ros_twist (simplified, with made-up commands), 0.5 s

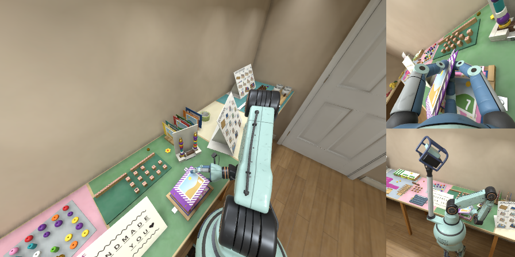R 267 -106 108, 79 58 -19, 0 -32 -95, 1, tips 0 -12 146, 5 4 146, -6 4 146. Base. Camera 28 149 741, 51 -54 -67, -73 -69 0

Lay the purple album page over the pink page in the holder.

twist: {linear: {x: 0.004, y: 0.000, z: -0.019}, angular: {x: 0.00, y: 0.00, z: 0.00}}
gripper: {position: 0.005}
thumb: {thumb_x: 0.000, thumb_y: 0.000, thumb_z: 0.000}
index: {index_x: 0.000, index_y: 0.000, index_z: 0.000}
middle: {middle_x: 0.000, middle_y: 0.000, middle_z: 0.000}
cmd_vel: {linear: {x: 0.000, y: 0.000}, angular: {z: 0.000}}
